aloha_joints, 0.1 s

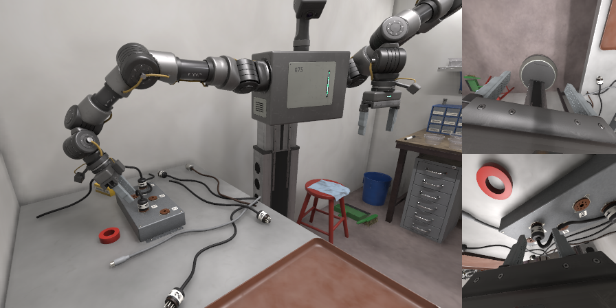R joints 121 70 121 67 62 52 54, 172 -702 909, 4 51 -86, -100 8 0, 52. L joints 128 10 -111 128 -56 21 -153, 378 77 1090, 0 0 -100, 0 -100 0, 110. Torso joints 773. Base. Camera 955 -633 1283, -89 32 -32, 34 94 -2
[2.230, 0.171, -1.946, 2.232, -0.976, 0.364, -2.664, 1.00, 2.120, 1.220, 2.104, 1.171, 1.085, 0.915, 0.936, 0.48, 0.773, 0.000, 0.000, 0.000]

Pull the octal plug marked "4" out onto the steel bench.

[2.230, 0.169, -1.946, 2.230, -0.977, 0.366, -2.665, 1.00, 2.022, 1.185, 2.175, 1.258, 1.031, 0.823, 0.870, 0.47, 0.773, 0.000, 0.000, 0.000]
